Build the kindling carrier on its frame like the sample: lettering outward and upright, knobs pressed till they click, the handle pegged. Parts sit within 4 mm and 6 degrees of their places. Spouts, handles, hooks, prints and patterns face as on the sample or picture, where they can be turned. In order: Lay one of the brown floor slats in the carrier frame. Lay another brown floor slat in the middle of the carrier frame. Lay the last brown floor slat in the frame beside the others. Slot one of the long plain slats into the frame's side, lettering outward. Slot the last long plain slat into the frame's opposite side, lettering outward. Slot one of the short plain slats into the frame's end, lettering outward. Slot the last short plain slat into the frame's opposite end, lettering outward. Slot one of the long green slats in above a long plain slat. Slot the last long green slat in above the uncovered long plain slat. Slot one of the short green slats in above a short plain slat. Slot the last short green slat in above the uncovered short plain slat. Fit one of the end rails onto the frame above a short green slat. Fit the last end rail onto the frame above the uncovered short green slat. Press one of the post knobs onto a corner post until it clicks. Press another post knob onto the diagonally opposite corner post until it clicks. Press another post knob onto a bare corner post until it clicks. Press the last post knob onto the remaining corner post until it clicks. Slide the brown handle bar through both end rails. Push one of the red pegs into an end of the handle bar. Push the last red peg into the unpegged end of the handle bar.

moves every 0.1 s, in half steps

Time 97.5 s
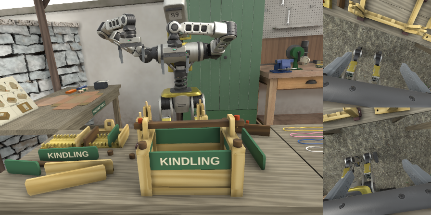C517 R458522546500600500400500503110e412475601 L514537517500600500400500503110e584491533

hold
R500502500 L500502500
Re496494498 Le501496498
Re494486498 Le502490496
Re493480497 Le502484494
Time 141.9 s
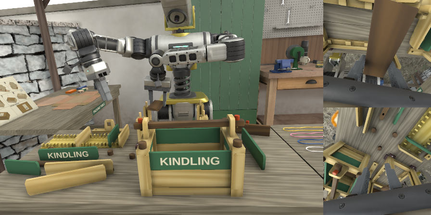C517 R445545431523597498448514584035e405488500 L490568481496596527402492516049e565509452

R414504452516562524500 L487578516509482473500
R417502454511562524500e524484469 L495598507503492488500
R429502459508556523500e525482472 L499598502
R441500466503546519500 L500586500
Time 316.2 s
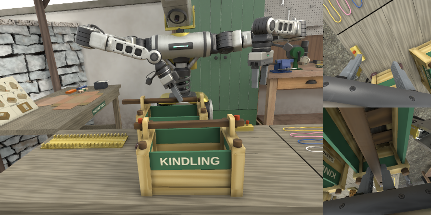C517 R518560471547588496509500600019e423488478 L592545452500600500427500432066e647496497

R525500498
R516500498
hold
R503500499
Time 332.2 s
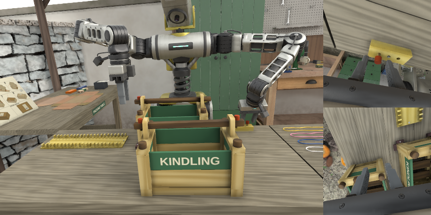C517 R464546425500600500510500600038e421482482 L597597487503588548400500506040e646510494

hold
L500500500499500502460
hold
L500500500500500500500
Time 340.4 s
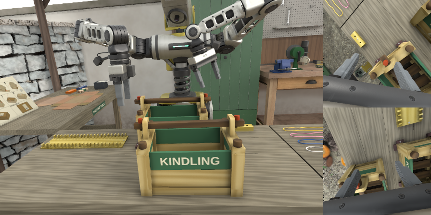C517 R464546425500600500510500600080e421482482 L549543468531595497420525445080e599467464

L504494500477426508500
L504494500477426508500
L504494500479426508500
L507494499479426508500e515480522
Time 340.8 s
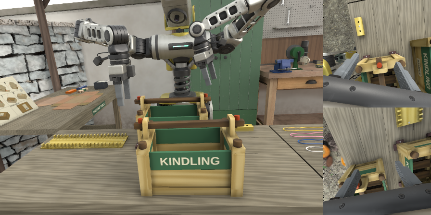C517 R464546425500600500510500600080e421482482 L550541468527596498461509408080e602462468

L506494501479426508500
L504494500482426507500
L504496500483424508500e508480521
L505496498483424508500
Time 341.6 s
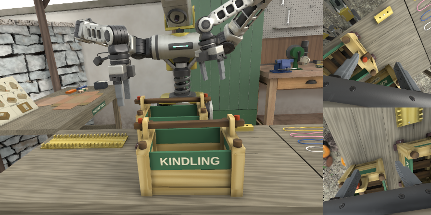C517 R464546425500600500510500600080e421482482 L552539468518598498566487426080e606454477

L504494500486424507500
L504494500488424508500
L504496500488424508500e516498513
L504496500491422507500
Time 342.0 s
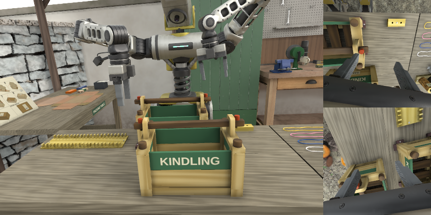C517 R464546425500600500510500600080e421482482 L553538468513599498596487475080e609451482

L504494500492422508500e522508505
L504494500491424507500e526514500
L506496501491424505500e526516500
L504494500493424506500e522512505
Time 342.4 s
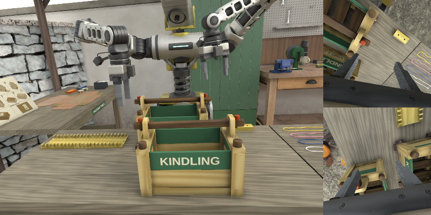C517 R464546425500600500510500600080e421482482 L554537468509600499594492532080e613454483

L505494498495422507500e524510506
L504494500495422507500e521510507
L504496500497422507500e522512505
L504494500497424507500
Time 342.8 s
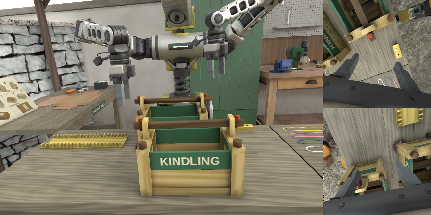C517 R464545425500600500510500600080e421482482 L555535468504600500562498579080e618456484

L504494500498426506500
L504494500498432504500
L504496500500442504500
L503498499500456504500
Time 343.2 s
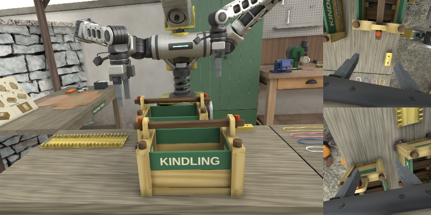C517 R464546425500600500510500600080e421482482 L556534468501600500519500598080e620454488

L502498501501470503500
L500498500500486500500
L500500500500496500500
hold
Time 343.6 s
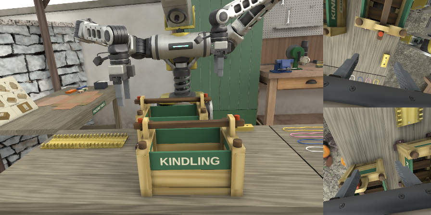C517 R464546425500600500510500600080e421482482 L556534468500600500509500600080e620454489

hold
hold
hold
hold
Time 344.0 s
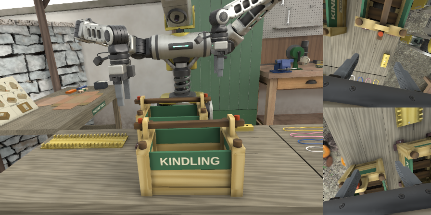C517 R464546425500600500510500600080e421482482 L556534468500600500509500600080e620454489

hold
hold
hold
hold
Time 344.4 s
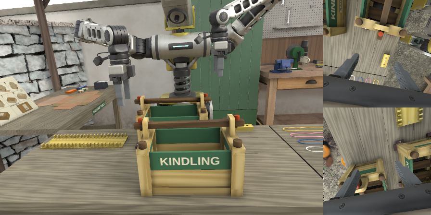C517 R464546425500600500510500600080e421482482 L556534468500600500509500600080e620454489

done
